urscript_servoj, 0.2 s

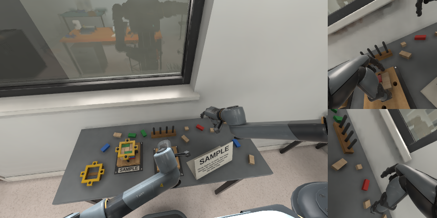R joints 56 88 -98 113 9 -26 69, 548 -336 933, 15 -25 -96, 91 42 3, 55, tips 17 -3 124, 28 95 125, 6 44 75, -13 40 67. L joints 12 13 -66 100 -17 -76 87, 423 -83 855, 0 -21 -98, -99 -15 4, 40, tips 17 -8 124, 27 -84 125, 6 -44 68, -13 -42 60. Torso joints 760. Base. Camera 130 -10 1516, 68 -9 -72, -13 -99 0
servoj([0.9704, 1.5367, -1.7044, 1.9659, 0.1507, -0.4509, 1.1962]) # right
rq_move(108) # right
set_thumb([0.017, -0.003, 0.124]) # right
set_index([0.028, 0.095, 0.125]) # right
set_middle([0.006, 0.044, 0.075]) # right
set_ring([-0.013, 0.040, 0.067]) # right
servoj([0.2170, 0.2317, -1.1594, 1.7509, -0.2943, -1.3288, 1.5149]) # left
rq_move(150) # left
set_thumb([0.017, -0.008, 0.124]) # left
set_index([0.027, -0.084, 0.125]) # left
set_middle([0.006, -0.044, 0.068]) # left
set_ring([-0.013, -0.042, 0.060]) # left
set_torso([0.760])
set_base([0.000, 0.000, 0.0000])

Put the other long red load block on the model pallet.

servoj([0.8583, 1.3786, -1.6338, 1.7855, -0.0621, -0.4019, 1.2427]) # right
set_middle([0.006, 0.043, 0.075]) # right
set_ring([-0.013, 0.040, 0.066]) # right
servoj([0.2350, 0.2484, -1.1417, 1.8296, -0.2622, -1.3953, 1.4721]) # left
rq_move(145) # left
set_thumb([0.017, -0.007, 0.124]) # left
set_index([0.027, -0.085, 0.125]) # left
set_middle([0.006, -0.044, 0.074]) # left
set_ring([-0.013, -0.041, 0.065]) # left
set_base([0.000, 0.000, -0.0002])
